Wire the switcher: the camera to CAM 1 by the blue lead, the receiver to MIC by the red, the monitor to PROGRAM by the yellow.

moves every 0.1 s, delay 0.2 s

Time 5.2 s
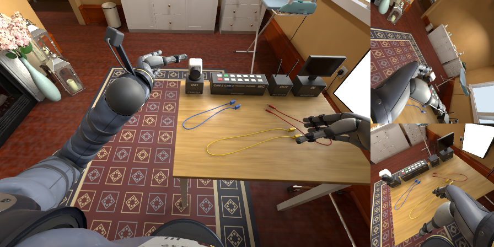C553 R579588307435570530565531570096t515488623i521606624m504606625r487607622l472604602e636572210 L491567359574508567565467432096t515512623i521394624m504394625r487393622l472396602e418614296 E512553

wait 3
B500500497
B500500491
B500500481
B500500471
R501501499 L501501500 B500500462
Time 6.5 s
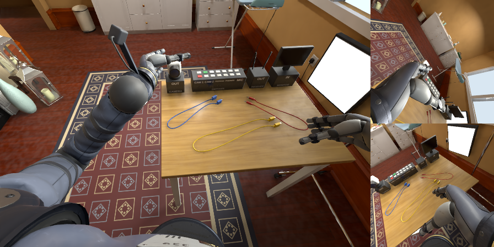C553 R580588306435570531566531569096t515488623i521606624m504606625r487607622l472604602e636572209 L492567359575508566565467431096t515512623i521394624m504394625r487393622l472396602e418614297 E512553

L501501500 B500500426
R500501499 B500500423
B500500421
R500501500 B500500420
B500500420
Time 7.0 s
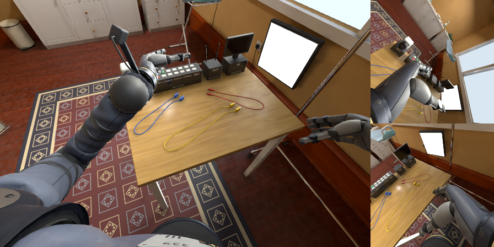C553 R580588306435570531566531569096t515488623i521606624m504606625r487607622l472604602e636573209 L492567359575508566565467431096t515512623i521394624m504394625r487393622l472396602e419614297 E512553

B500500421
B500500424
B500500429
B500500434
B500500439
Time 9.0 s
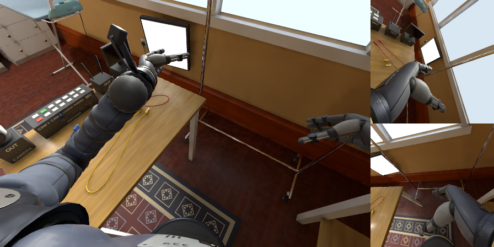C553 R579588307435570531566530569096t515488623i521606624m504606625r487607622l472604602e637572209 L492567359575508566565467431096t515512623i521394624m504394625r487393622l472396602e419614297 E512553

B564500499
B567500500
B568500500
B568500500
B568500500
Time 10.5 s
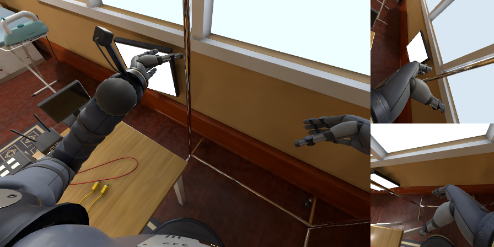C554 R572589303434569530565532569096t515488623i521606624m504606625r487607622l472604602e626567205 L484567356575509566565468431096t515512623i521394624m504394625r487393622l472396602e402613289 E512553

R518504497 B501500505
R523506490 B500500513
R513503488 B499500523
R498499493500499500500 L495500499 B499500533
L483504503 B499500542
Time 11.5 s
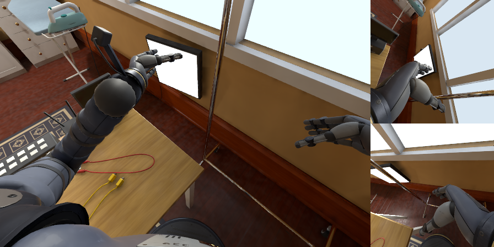C553 R572588303434569530565531569096t515488623i521606624m504606625r487607622l472604602e628568207 L485566356575508566565468431096t515512623i521394624m504394625r487393622l472396602e404613290 E512553

R493498503 B500500575
R491498506500499500500e499513501 L495502500 B501500579
R491499507500499500500 B501500581
R491499506 L494504502 B501500581
Re497516500 L495503500500499499500 B500500580
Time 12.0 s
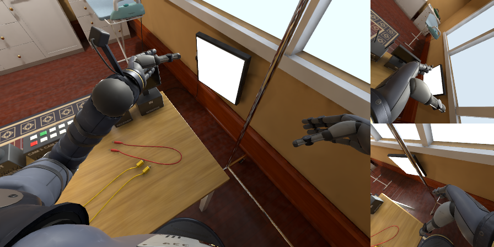C553 R571588303435569530565531570096t515488623i521606624m504606625r487607622l472604602e629565208 L484566356575508566565468431096t515512623i521394624m504394625r487393622l472396602e403613290 E512553

B500500578
B500500576
L496502501 B500500572
R494500504500500500500 B500500567
B500500561
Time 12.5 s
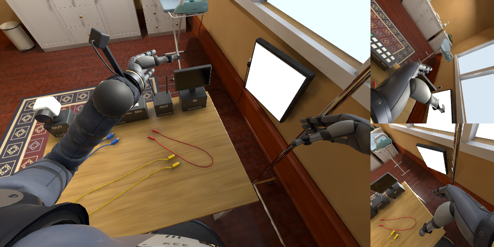C553 R571588304434569530565531570096t515488623i521606624m504606625r487607622l472604602e629569209 L484567356574508566565468431096t515512623i521394624m504394625r487393622l472396602e403613289 E512553

B500500555
R494498503 B500500548
B500500540
B500500532
L497502500 B500500523
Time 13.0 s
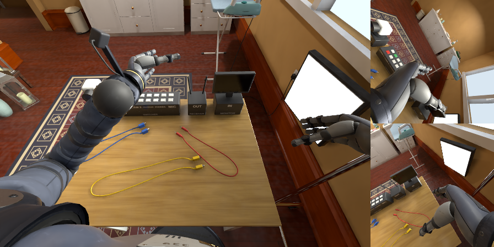C553 R571588304434569530565531570096t515488623i521606624m504606625r487607622l472604602e629569209 L484567356574508566565467431096t515512623i521394624m504394625r487393622l472396602e404613289 E512553

R495499502 B500500513
L498502500 B500500505
hold
L496503501
hold
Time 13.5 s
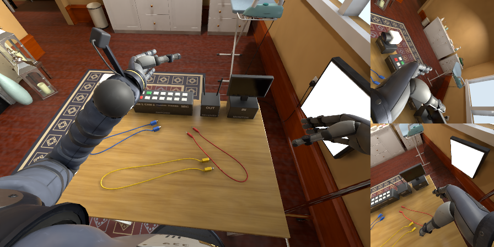C553 R571588303434569530565531570096t515488623i521606624m504606625r487607622l472604602e629569208 L484567356574508566565467431096t515512623i521394624m504394625r487393622l472396602e404613290 E512553

hold
hold
hold
R495499503e495524499 L498500498500500500500
Li499500500m500508500r500502501
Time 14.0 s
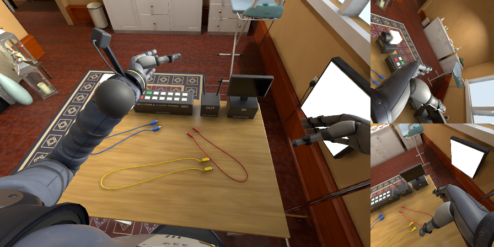C553 R571588303434569530565531570096t515488623i521606624m504606625r487607622l472604602e629569208 L484567356574508566565467431096t515512623i521394624m504394625r487393622l472396602e404613290 E512553

Li497500500m500530494r500525500l501510505
Li495500500m501553474r501555484l504540505
Li495500500m502552453r502560458l507562484
Lm502531457r502540446l506553457
Lm501510474l503526456
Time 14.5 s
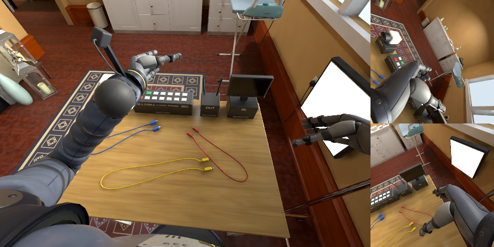C553 R572588303434569530565531570096t515488623i521606624m504606625r487607622l472604602e628572209 L485566355574508566565468431081t515512623i517395624m505437611r488434615l474421610e405613290 E512553

L496503501l500503472
Lr501500495l500500493
L495504501500500500500t500497501i500508502l501499496
L491510502499502503500t500489502i500517502
L487519503498504507500t500489501i500516501
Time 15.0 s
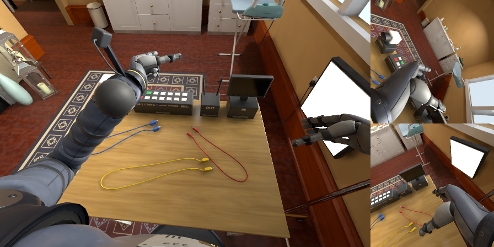C553 R571588303434569530565531570096t515488623i521606624m504606625r487607622l472604602e628572209 L485566355574508566565468431072t515512623i515395624m506456575r490460567l478462562e405613290 E512553

L481531504497506511500t500487500i500511500l500500499
L476540504497507514500t500490500i500510500e481491494
L474545503497507513500t500489500i500512500e480490492
L474548503497506512500t500487500i500511500e485492492
L474548503497506512500t500489500i500512500
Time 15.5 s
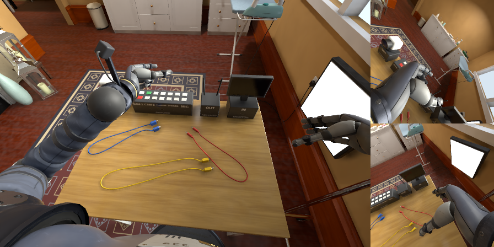C553 R572588303434569530565531570096t515488623i521606624m504606625r487607622l472604602e628572209 L478581357578525558563478425044t515496625i515416626m506456575r491460566l479461560e391609282 E512553

L474548502498506512500t500490500i500511500
L475548502498505511500t500491500i500506500
L475548502498505510500t500491500i500504500e502501503
L476547502498505511500t500498499i500505499m500500499e504502507
L477547502497505511500t501489497i502516496m500500497r499499498l500500498e507506508
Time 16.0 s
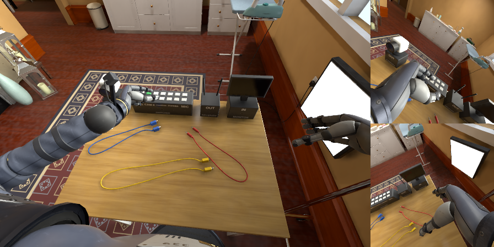C553 R572588303434569530565531570096t515488623i521606624m504606625r487607622l472604602e628572209 L468604358576544548558487420022t515481625i515431626m506456575r491460566l479461560e374599269 E512553

L478548502497506511500t500499500i500502500m500500499r499500500l501500500e510509509
L479547502498506512500t501490498i501507498m500500499r500500499l500500499e511511511
L480546502498506514500t499503502i498491502m500500502r500500501l500500501
L482544502497507514500t499501501i499494501
L487537502498505511500r500500501
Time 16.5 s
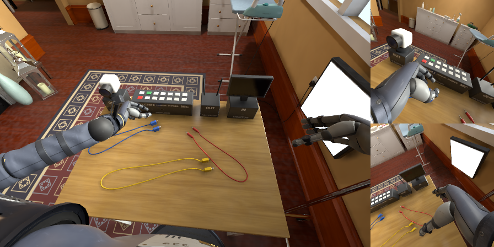C553 R572588304434569530565531570096t515488623i521606624m504606625r487607622l472604602e628572209 L457633359568564535549496413007t516471623i516441624m506456573r490460565l479461559e369593266 E512553

L491528502499503507500
L494518501
L496510500
hold
L497502499
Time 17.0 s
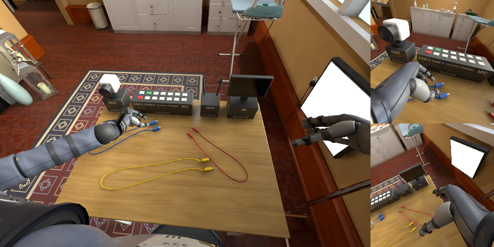C553 R572588303434569530565531570096t515488623i521606624m504606625r487607622l472604602e628572209 L452649360561574528542500409014t515474625i515434625m506456575r490460566l478461560e371596267 E512553

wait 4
L497502499
L495503499
hold
L496503499
hold
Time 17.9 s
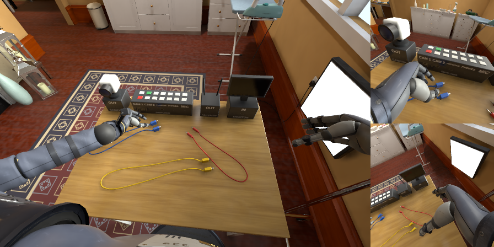C553 R572588303434569530565531570096t515488623i521606624m504606625r487607622l472604602e628572209 L451649360561574528542500409014t515474625i515434625m506456575r490460566l478461560e371596267 E512553

hold
L503506505500498500500
L507510511500496500500
L508517513500496500500e529528519
L507522511500496500500e529527517
L504522506
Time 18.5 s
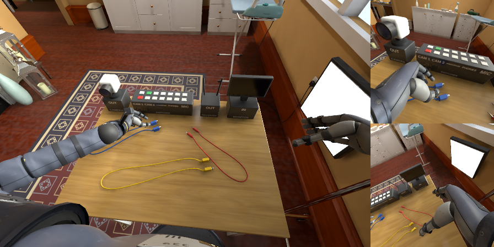C553 R572588304434569530565531570096t515488623i521606624m504606625r487607622l472604602e628572209 L453651363560574530545500410014t515474625i515434625m506456575r490460566l478461560e374600268 E512553

L500518502
L498513500
L497507499
hold
L498502499
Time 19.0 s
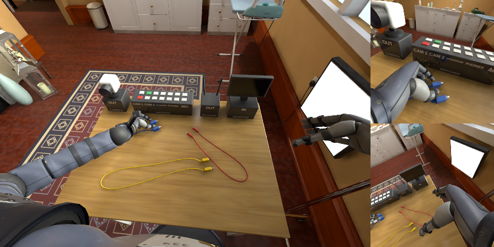C553 R572588303434569530565531570096t515488623i521606624m504606625r487607622l472604602e628572209 L456660366559575531547500412014t515474625i515434625m506456575r490460566l478461560e381607270 E512553

Lt500495500i500504500
Lt500494500i500505500
Lt500494500i500505500
Lt500495500i500505500
Lt500495500i500505500
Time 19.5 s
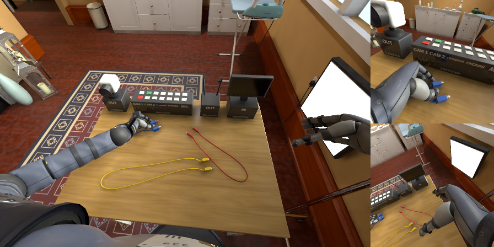C553 R572588303434569530565531570096t515488623i521606624m504606625r487607622l472604602e628572209 L456661366559575531547500412007t515469625i516437626m506456575r490460566l478461560e381607270 E512553

Lt500495500i501505500
Lt500499500i500503500
Lt500495498i501505498m500500499l500500499
Lt501491496i502509496m500500497r500500497l501500497
Lt501488496i502511496
Lm500500497r500500497
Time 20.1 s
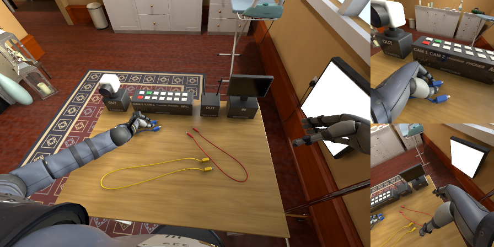C553 R572588303434569530565531570096t515488623i521606624m504606625r487607622l472604602e628572209 L456661366559575531547500412002t515466625i516442626m506456574r490460566l478461560e381607270 E512553

Lm500500497r500500497l501500497
Lm500500497
Lm500500497r500500497
Lm500500497r500500497l500500498
L498501499t502487496i502513495m500500497l500500498
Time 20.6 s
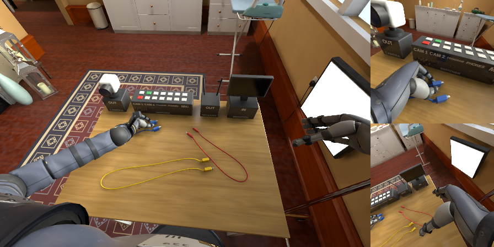C553 R572588303434569530565531570096t515488623i521606624m504606625r487607622l472604602e628572209 L456661366559575531547500412000t515464624i516442625m506456569r490460561l479461555e381607270 E512553

L497494499498498497500t502484495i502516494m500500497r500499497l500499498
L494487499496496494500t502484494m500500497
L491485500494493491500t502483494i503516494m500500497l500499499
L489488499491492488500r499499499l500499499
L486490499490492487500
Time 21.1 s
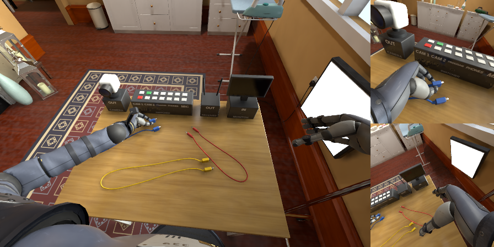C553 R572588303434569530565531570096t515488623i521606624m504606625r487607622l472604602e628572209 L455656366562572531551493414000t515464624i516443625m506456565r490460557l479460552e379605270 E512553

L484491499491491487500
L482493498491491487500i502517493m500499499r500498499l500499499
L480494499490491487500e500493510
L479496499490491487500
L478497499490492488500
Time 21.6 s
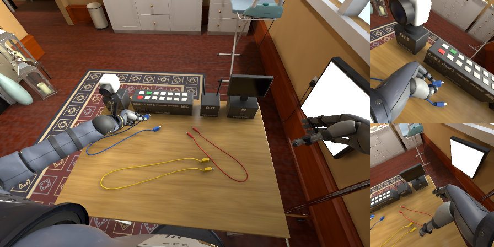C553 R572588303434569530565531570096t515488623i521606624m504606625r487607622l472604602e628572209 L448650366573561530559465427000t515464624i516443625m506455563r490458556l478458551e374598269 E512553

L476499498490492488500
L475500498490491487500
L475501498490491487500
L475501499490492487500
L475503499490492487500
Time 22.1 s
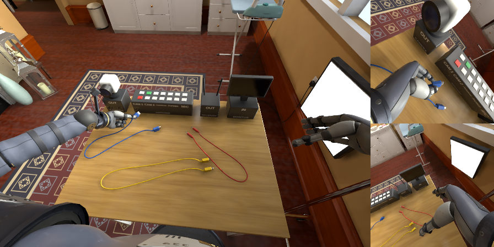C553 R572588303434569530565531570096t515488623i521606624m504606625r487607622l472604602e628572209 L436647366581549533559439447000t515464624i516443625m506455563r490457556l478458551e368588268 E512553

L475504499490492487500
L474505499490492487500
L475505499490492486500
L476506500489492486500
L477506501490492487500
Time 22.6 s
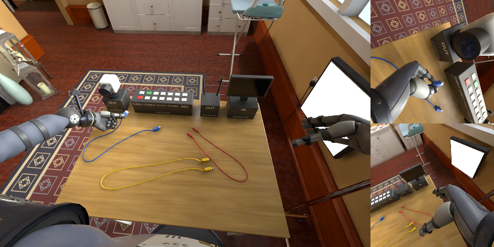C553 R572588303434569530565531570096t515488623i521606624m504606625r487607622l472604602e628573209 L423647366585536540549419469000t515464624i516443625m506455563r490457556l478458551e365583267 E512553

L478506501490492487500
L479507502490491487500
L480507504491491487500
L483507504491492487500
L485507505490492487500
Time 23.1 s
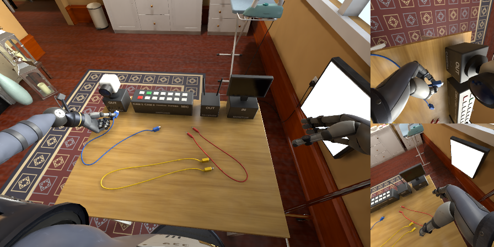C553 R572588303434569530565531570096t515488623i521606624m504606625r487607622l472604602e628573209 L413649368584523549530405492000t515464624i516443625m506455563r490457556l478458551e366587266 E512553

L486508506490492488500
L488508507493493490500
L490508508495495493500
L493508509497497497500
L496508509
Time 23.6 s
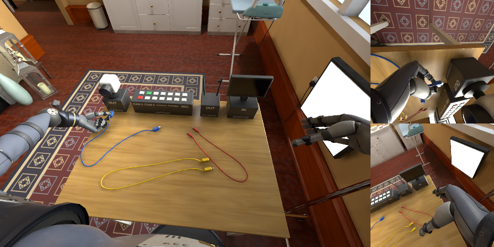C553 R572588303434569530565531570096t515488623i521606624m504606625r487607622l472604602e628572209 L406652372581513558508401510000t515464624i516443625m506455563r490457556l478458551e371594269 E512553

L497505505
hold
R494499502
hold
hold
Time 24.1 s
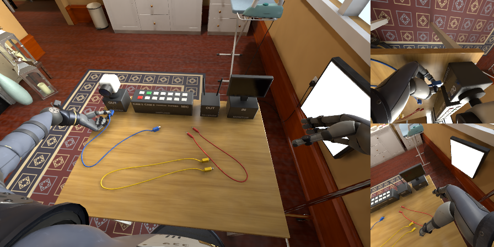C553 R572588303434569530565531570096t515488623i521606624m504606625r487607622l472604602e628572209 L405653375580512559507401512000t515464624i516443625m506455563r490457556l478458551e374596272 E512553

hold
L499503501
hold
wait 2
L498504503500501498500
L499505506500501497500
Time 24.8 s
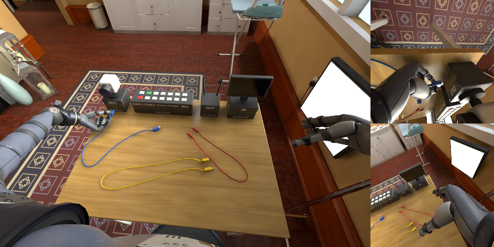C553 R572588303434569530565531570096t515488623i521606624m504606625r487607622l472604602e628573209 L405654375580513559507401512000t515464624i516443625m506455563r490457556l478458551e374596273 E512553

L500505508499501498500
L499504508499501498500t503483494
L499503508
L499503507
L498502506
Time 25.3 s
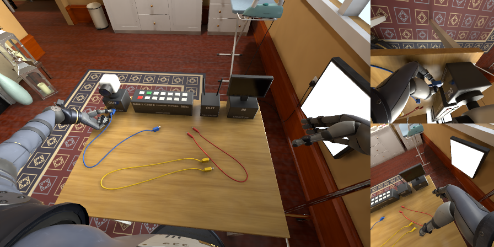C553 R572588303434569530565531570096t515488623i521606624m504606625r487607622l472604602e628573209 L405654378581509558503401512000t515464624i516443625m506455563r490457556l478458551e377598277 E512553

L498502506
L498502506
L499502506
hold
hold
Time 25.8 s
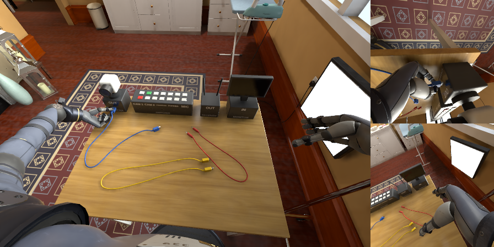C553 R572588303434569530565531570096t515488623i521606624m504606625r487607622l472604602e628573209 L406654381581510558503401512000t514464624i516443625m506455563r490457556l478458551e380599280 E512553

L498501506t505480493i504520492
L498500508500500501500t506473488i505527487
L499499510t506473488i505528486
L500497512i502531484
L501498512t508475489i504530485
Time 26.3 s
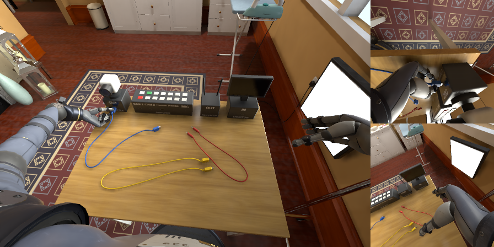C553 R572588304434569530565531570096t515488623i521606624m504606625r487607622l472604602e628573209 L406655382581511557504401513000t514461623i519441626m506455563r490457556l478458551e381599282 E512553

L501498512
hold
L501499509
hold
hold
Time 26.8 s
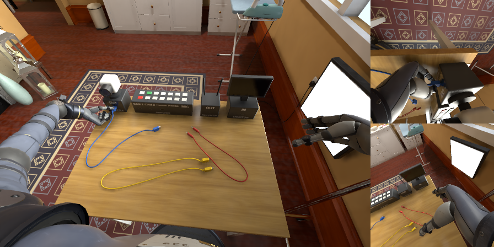C553 R572588304434569530565531570096t515488623i521606624m504606625r487607622l472604602e628573209 L406654384581511557505401513000t513461623i516441626m506455562r490457556l478458551e382599284 E512553

L499501504
L499503500t510475489
L499503498
L499503498
L498503499
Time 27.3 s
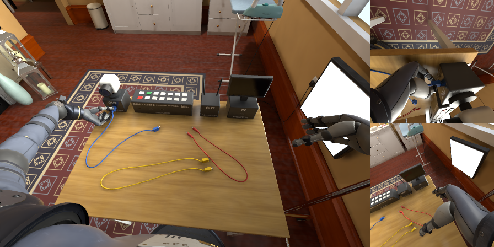C553 R572588303434569530565531570096t515488623i521606624m504606625r487607622l472604602e628573209 L406654383581511558504401512000t514462624i516442626m506455562r490457556l478458551e381599282 E512553

R494499503 L497503499
hold
R494499503
hold
hold
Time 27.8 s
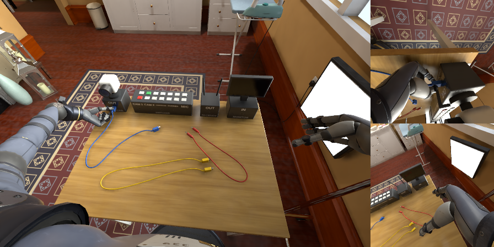C553 R571589303434569530565531570096t515488623i521606624m504606625r487607622l472604602e628572209 L406654382581510558504401512000t516462624i517442626m506455562r490457556l478458551e380599281 E512553

L497503500
Lt505479492i503523490
L497503500t502493498i501508498
L498503501t500501500i499499500
Lt500502500i498498500
Lt500503499i499497499
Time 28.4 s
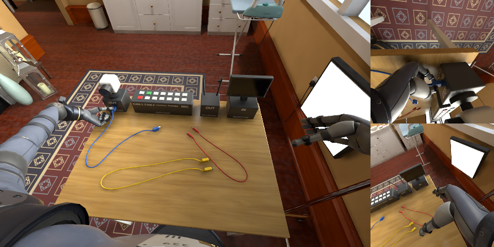C553 R571588304434569530565531570096t515488623i521606624m504606625r487607622l472604602e628572209 L406654382581510558504401512000t516463624i519442626m506455563r490457556l478458551e381599281 E512553

Lt500503500i499497500
R495499502
Lm500500502r500501502l500501501
L497502500t500504500i499497499m500501505r500500504l500502504
L493501497t500505500i499496499m500503506r500501504l501503504
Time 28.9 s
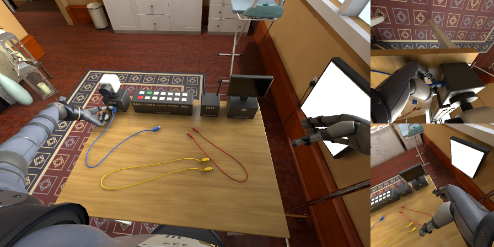C553 R571588303434569530565531570096t515488623i521606624m504606625r487607622l472604602e628573209 L406655382581510558504401512006t515467624i516438626m506455563r490457556l478458551e381599282 E512553

L488500494m500500505r500502506l501501505
L481496488500500501500t500503500m500500503r500502505e485488491
L475492483501500504500m500500502r500501505l500500502
L477487483501501509500m500500502r500500502l500500502
L483482485501501513500m500500502r500500502
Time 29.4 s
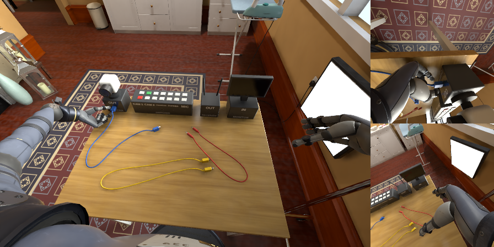C553 R571588303434569530565531570096t515488623i521606624m504606625r487607622l472604602e628572209 L401653379581511558505401512013t515473624i515433625m506456569r490460563l479461556e377597278 E512553

L489482488501500513500m500500502l500500502
L493485491501500510500m500500502
L495489493500501506500m500500502
L496493495m500500502
L497498497500500501500
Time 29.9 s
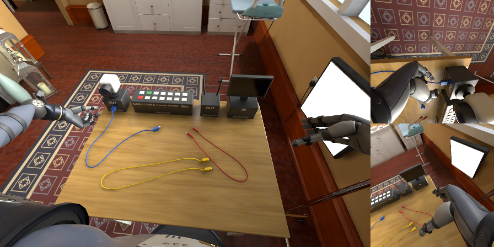C553 R572588303434569530565531570096t515488623i521606624m504606625r487607622l472604602e628572209 L394644372577526558525404510013t515473624i515433625m507457572r490460566l478461559e365583269 E512553

L498501499500500500500
hold
hold
hold
hold
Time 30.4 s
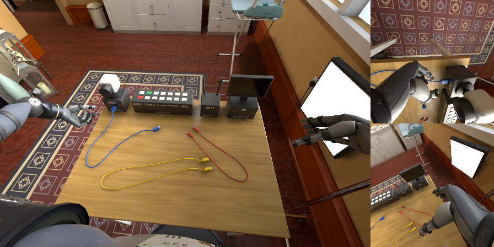C553 R572588303434569530565531570096t515488623i521606624m504606625r487607622l472604602e628572209 L393642371576528558528404510013t515473624i515433625m507457574r490460566l478461559e364579267 E512553

L497501498
hold
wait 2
L502500498502504502500
L505497497506507505500
L507495496508510506500
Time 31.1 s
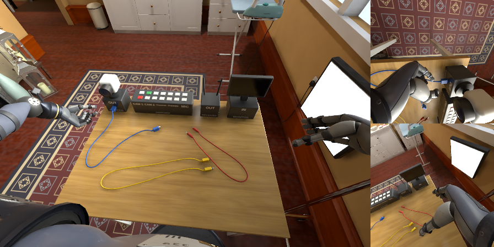C553 R572588303434569530565531570096t515488623i521606624m504606625r487607622l472604602e628572209 L393641371576528558528404510013t515473624i515433625m507457574r490460566l478461559e363579267 E512553

L510496494509512507500
L511498494510513508500
L511498494510513508500
L513499494510513508500
L514499493510513508500
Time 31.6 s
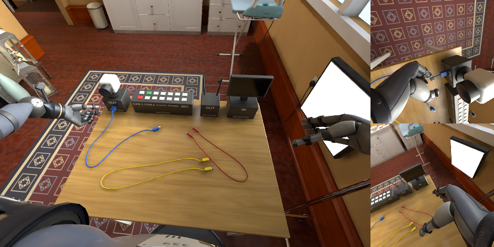C553 R572588303434569530565531570096t515488623i521606624m504606625r487607622l472604602e628572209 L400638369584530546541410486013t515473624i515433625m507457574r490460566l478461559e362576266 E512553

L515500492510512507500
L515501492510513507500
L516501492510513507500
L517502492510513508500
L517503492510513508500
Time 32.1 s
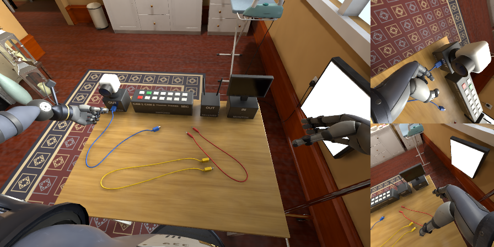C553 R572588303434569530565531570096t515488623i521606624m504606625r487607622l472604602e628572209 L410637366588536532547422458013t515473624i515433625m507457574r490460566l478461559e361573264 E512553

L517503492510513507500
L518503492510512507500
L518504492510512507500
L518505492510513507500
L518505492510514508500
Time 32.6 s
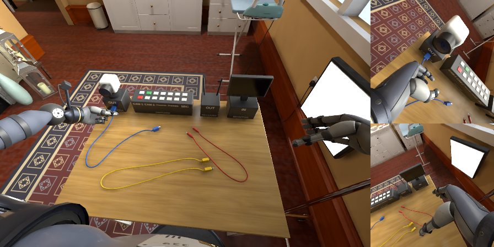C553 R572588303434569530565531570096t515488623i521606624m504606625r487607622l472604602e628572209 L422638363587545520546441434013t515473624i515433625m507457574r490460566l478461559e361574264 E512553

L518506492510513508500
L518506493510513507500
L518507493509513507500
L518507494510513507500
L518508494510513507500e512524510
